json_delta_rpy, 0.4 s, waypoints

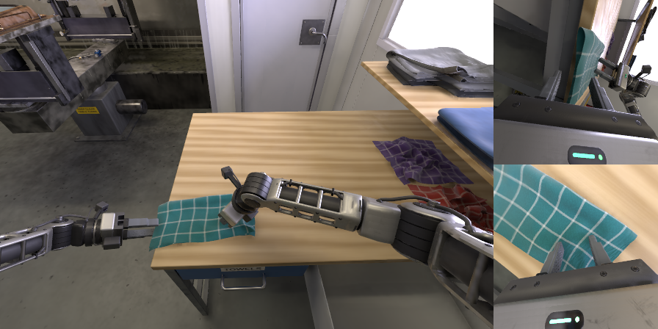R 445 48 817, 27 34 -90, 78 -62 0, 49. L 408 271 801, 28 -87 -39, 1 -41 91, 54. Base. Head 0 46. Camera 120 0 1357, 70 0 -72, 0 -100 0

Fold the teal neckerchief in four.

{"right": {"position": {"x": -1.1, "y": 3.5, "z": -2.0}, "rotation": {"roll": -0.3, "pitch": 0.1, "yaw": -0.1}}, "left": {"position": {"x": 3.6, "y": -12.9, "z": 2.3}, "rotation": {"roll": 0.0, "pitch": 0.1, "yaw": 0.0}, "grip": 0.10}}
